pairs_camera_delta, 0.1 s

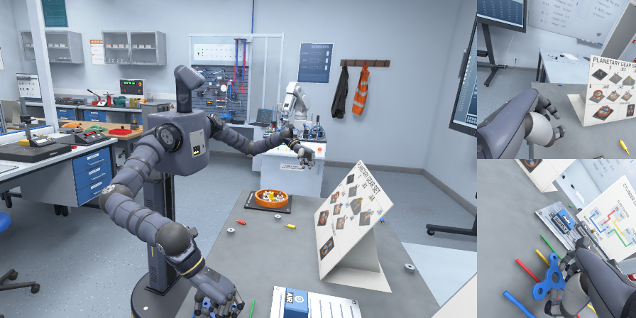R -48 374 658, -4 99 14, 99 5 -9, 22, tips 17 21 107, 17 72 107, 6 45 63, -10 43 56, -22 42 50. L 323 36 1334, -15 82 -55, -99 -8 15, 4, tips 15 -33 124, 15 -61 125, 7 -44 74, -10 -41 66, -22 -39 60. Base. Camera 562, 3 -96 -28

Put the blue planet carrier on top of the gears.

R: position x=+13 y=-30 z=+36 rotation rx=+0.6 ry=-5.2 rz=-1.7 grip=-15 thumb thumb_x=+0 thumb_y=+6 thumb_z=-2 index index_x=+0 index_y=-5 index_z=-1 middle middle_x=+0 middle_y=+0 middle_z=+0 ring ring_x=+0 ring_y=+0 ring_z=+0 little little_x=+0 little_y=+0 little_z=+0 | L: position x=+0 y=-1 z=+1 rotation rx=-0.1 ry=+0.0 rz=+0.0 grip=-1 thumb thumb_x=+0 thumb_y=+0 thumb_z=+0 index index_x=+0 index_y=+0 index_z=+0 middle middle_x=+0 middle_y=+0 middle_z=+0 ring ring_x=+0 ring_y=+0 ring_z=-1 little little_x=+0 little_y=+0 little_z=+0 | base forward=+0 left=+0 turn_left=+0.0
